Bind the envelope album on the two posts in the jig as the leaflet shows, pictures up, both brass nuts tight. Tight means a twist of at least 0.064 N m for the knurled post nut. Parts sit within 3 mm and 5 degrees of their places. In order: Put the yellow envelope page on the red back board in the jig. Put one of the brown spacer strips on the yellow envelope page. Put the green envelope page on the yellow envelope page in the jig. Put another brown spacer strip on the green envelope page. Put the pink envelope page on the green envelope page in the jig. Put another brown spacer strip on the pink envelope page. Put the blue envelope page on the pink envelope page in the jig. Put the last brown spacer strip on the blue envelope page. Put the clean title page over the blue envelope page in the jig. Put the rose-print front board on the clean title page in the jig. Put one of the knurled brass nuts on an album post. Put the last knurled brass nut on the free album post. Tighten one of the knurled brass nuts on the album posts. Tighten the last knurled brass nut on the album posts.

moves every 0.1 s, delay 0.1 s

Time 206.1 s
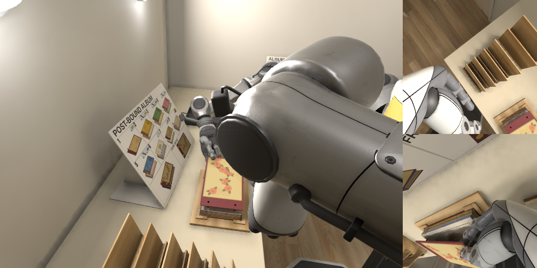C531 R513629424524497403513599501000t517543634i526557635m507558635r489546560e577576502 L523571322510565576508424564010t515469634i517431635m507453580r489457571e575527234

R501499499t500519492
Rt500519492
Rt500519492
Rt500519492
Rt500519492
R501500500t500519492
R501503501t500519493
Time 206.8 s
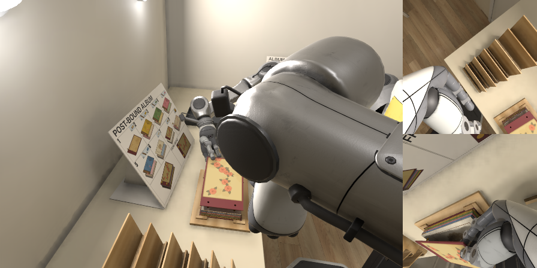C531 R513629423524497403513599501000t517543634i526557635m507558635r489546560e577576501 L523571322510565576508424564010t515469634i517431635m507453580r489457571e575527234

R502505501t500519493
R502505501t500519492
R501503500t500519492
R500501500t500519492
R499500500t500519492
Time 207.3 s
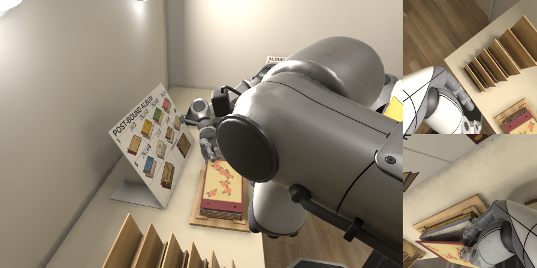C531 R513631424524497403514599500000t517543634i526557635m507558635r489546560e577578501 L523571322510565576508424564010t515469634i517431635m507453580r489457571e575527234

R501500500t500519492
R503501500t500519492
R504501500t500519493
R503500500t500519493
R501501500t500519492
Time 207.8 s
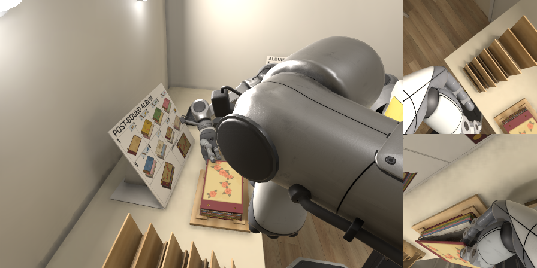C531 R513632424524497403513599501000t517543634i526557635m507558635r489546560e577578501 L523571322510565576508424564010t515469634i517431635m507453580r489457571e575527234

R500502500t500519492
R500503500t499519492
R500503500t499519492
R501503500t499519492
R501502500t499519492
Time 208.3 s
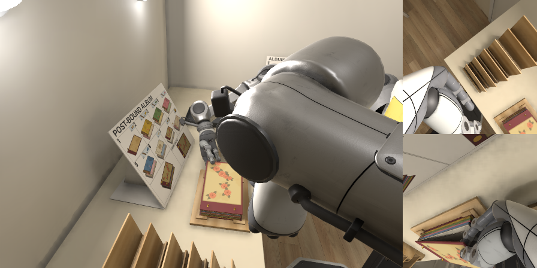C531 R513634424524497403513599501000t517543634i526557635m507558635r489546560e577579501 L523571322510565576508424564010t515469634i517431635m507453580r489457571e575527234

Rt499519493
Rt499519493
Rt499519493
Rt499519492
Rt499519492
R502499499503500500500t499519492
R502499499506500500500t499519492
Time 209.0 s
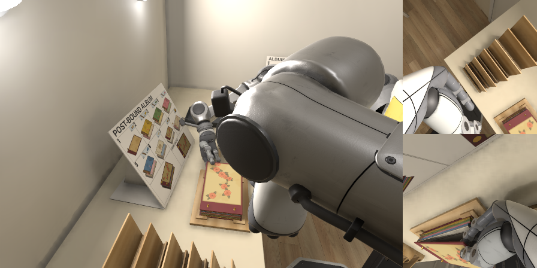C531 R513635424524498403514599501000t517543634i526557635m507558635r489546560e577580501 L523571322510565576508424564010t515469634i517431635m507453580r489457571e575527234

R501498500508500499500t499519493m500493497
R500498499509500499500t499519493
R501498499510500499500t499519493
R501498499510500499500t499519493
R501498499510500498500t499519493
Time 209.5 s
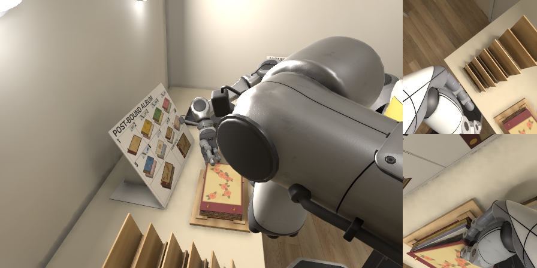C531 R513635424524513404515597517000t517543634i526557635m508559635r489546560e575574500 L523571322510565576508424564010t515469634i517431635m507453580r489457571e575527234

R501498499510500498500t499518493
R501498498510500499500t499518493
R501498498510499499500t499518493
R501498498510499498500t499518493e489486490
R501499497510500498500t499516493i498493497
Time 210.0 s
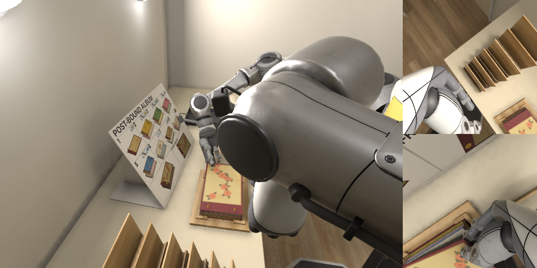C531 R513635424524529407517593533000t517544634i526557635m508560636r489546560e572566498 L523571322510565576508424564010t515469634i517431635m507453580r489457571e575527234

R501498497510500499500t499507497i499497499m499496498
R500498496510500499500t500499500i500500499m500499500
R500498495511500498500i500501500m500500499
R500497494511500498500t500499501
R500497494512500499500t500499500i500501500m500500499
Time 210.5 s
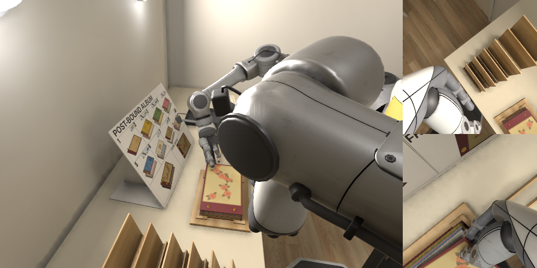C531 R513635423525545414520584550002t517542634i526558635m508562636r489546560e567559493 L523571323510565576508424564010t515469634i517431635m507453580r489457571e575527234

R501497495512500499500t500499500i500502500m500501500
R501497497511499498500t499495499i500506500m500504499r500499502
R501498500509499498500t498490499i500509500m499507499r500499505
R501499505506500499500t498490500i500509501m499508499r500499506
R502501510t499494500i500506500m499504500r500499506e499495498
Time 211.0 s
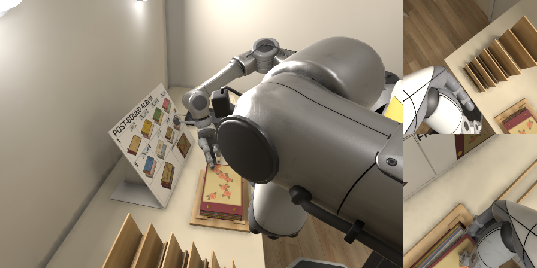C531 R513635422527561426522571566016t516535634i526565635m508569635r489545563e562552487 L523571322510565576508424564010t515469634i517431635m507453580r489457571e575527234

R503501512m499500500r500499505e502498502
R503501513r500499505
R503491513r500499503
R503476515501500500500t500499500i500502500m500501500
R508472523504500501500t499497500i500504500m500504500
